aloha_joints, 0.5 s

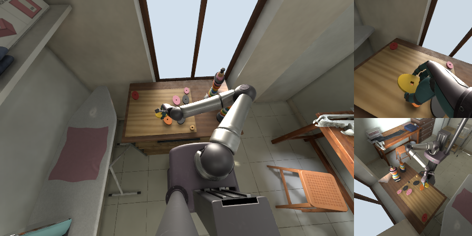R joints 36 91 65 125 27 -56 -59, 442 231 956, -2 42 -91, 100 4 0, 34, tips 15 13 124, 15 79 125, 6 45 63, -10 42 56, -22 41 51. Torso joints 847. Base. Camera 7 149 1713, 46 -3 -89, -7 -100 0
[0.621, 1.585, 1.130, 2.184, 0.471, -0.972, -1.027, 0.35, 0.015, 0.013, 0.124, 0.015, 0.079, 0.125, 0.006, 0.045, 0.063, -0.010, 0.042, 0.056, -0.022, 0.041, 0.051, 0.847, 0.000, 0.000, 0.000]

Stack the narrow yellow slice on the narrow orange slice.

[1.028, 1.249, 1.133, 2.260, 0.688, -0.528, -1.239, 0.19, 0.016, 0.031, 0.122, 0.017, 0.060, 0.122, 0.006, 0.045, 0.063, -0.010, 0.043, 0.055, -0.021, 0.041, 0.051, 0.846, 0.000, 0.000, 0.000]
